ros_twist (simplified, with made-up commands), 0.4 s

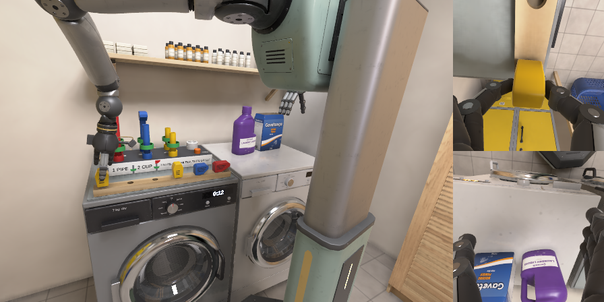R 325 -350 302, 0 -1 -100, 0 100 -1, 126, tips 0 -75 145, 23 74 147, 0 74 147, -23 74 147. L 474 469 85, 2 18 -98, -99 16 1, 27, tips 0 23 144, 23 -95 136, 0 -22 146, -23 -94 136. Base. Camera -321 548 409, 75 -58 -30, -59 -80 6

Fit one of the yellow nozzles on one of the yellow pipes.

right_twist: {linear: {x: 0.000, y: 0.000, z: 0.000}, angular: {x: 0.00, y: 0.00, z: 0.00}}
right_gripper: {position: 0.126}
right_thumb: {thumb_x: 0.000, thumb_y: 0.000, thumb_z: 0.000}
right_index: {index_x: 0.000, index_y: 0.000, index_z: 0.000}
right_middle: {middle_x: 0.000, middle_y: 0.000, middle_z: 0.000}
right_ring: {ring_x: 0.000, ring_y: 0.000, ring_z: 0.000}
left_twist: {linear: {x: 0.000, y: 0.000, z: 0.073}, angular: {x: 0.00, y: 0.00, z: 0.00}}
left_gripper: {position: 0.013}
left_thumb: {thumb_x: 0.000, thumb_y: 0.000, thumb_z: 0.000}
left_index: {index_x: 0.000, index_y: 0.022, index_z: 0.012}
left_middle: {middle_x: 0.000, middle_y: 0.000, middle_z: 0.000}
left_ring: {ring_x: 0.000, ring_y: 0.011, ring_z: 0.006}
cmd_vel: {linear: {x: 0.000, y: 0.000}, angular: {z: 0.000}}
